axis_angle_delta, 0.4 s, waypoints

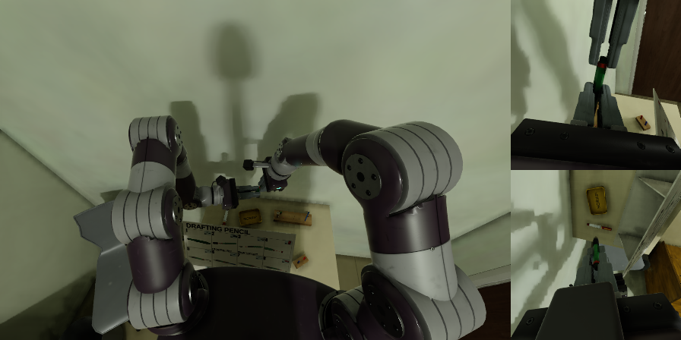R 409 32 410, 17 31 -94, -92 -29 -26, 11. L 414 60 363, 36 -91 -21, -92 -30 -27, 12. Base. Camera 18 11 975, 63 8 -78, 13 -99 0

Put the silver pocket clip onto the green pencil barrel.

right position: 0.0 -0.1 0.1; gripper: 2.2
left position: 0.0 0.0 0.0; rotation: 0.91 -0.19 -0.37 0.1; gripper: 0.0
base: 0.0 0.0 0.0
